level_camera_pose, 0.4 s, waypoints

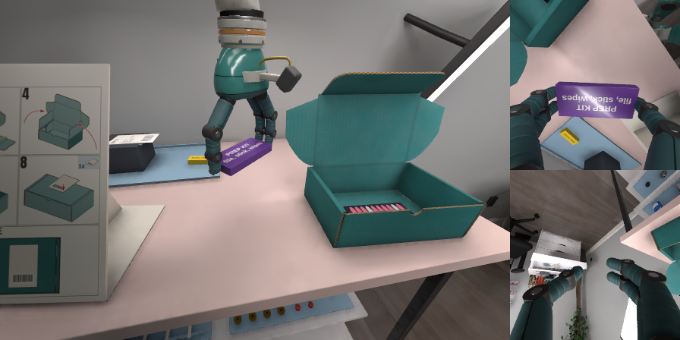R 417 99 35, 49 71 50, -72 1 70, 33, tips 0 -26 146, 12 24 146, -12 25 147. L -20 125 308, -3 100 8, -61 5 -79, 105, tips 0 64 145, 12 -59 146, -12 -58 146. Base. Head 45 28. Camera 1062, 0 47 88, 100 0 0
R604525259549571550428501570033t500500500i500500500m500500500 L495531327497600508439505421105t500500500i500500500m500500500 B500500500 E500500

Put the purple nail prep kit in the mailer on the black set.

Rm500500499 L518532317498599511415504448090t500488502i500511501m500511501
